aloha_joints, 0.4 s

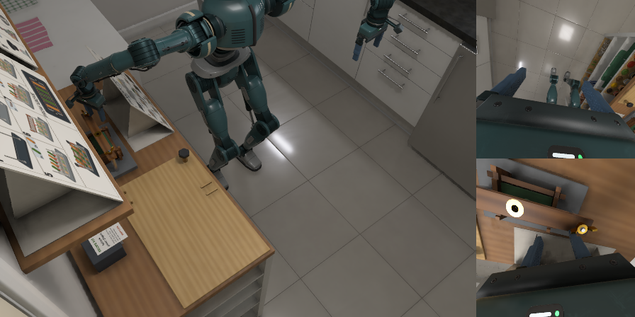R joints 139 54 79 97 63 58 -78, -49 -653 151, 0 0 -100, -93 -38 0, 50. L joints 129 26 -119 65 124 -97 32, 540 210 391, 0 0 -100, 0 -100 0, 110. Torso joints 405. Base. Camera 1160 -959 1403, -44 39 -81, 65 76 1
[2.245, 0.460, -2.070, 1.129, 2.172, -1.693, 0.552, 1.00, 2.428, 0.940, 1.382, 1.689, 1.099, 1.012, -1.356, 0.46, 0.405, 0.000, 0.000, 0.000]

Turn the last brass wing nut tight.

[2.246, 0.460, -2.070, 1.129, 2.172, -1.693, 0.553, 1.00, 2.463, 0.993, 1.364, 1.558, 1.048, 1.040, -1.514, 0.45, 0.405, 0.000, 0.000, 0.000]
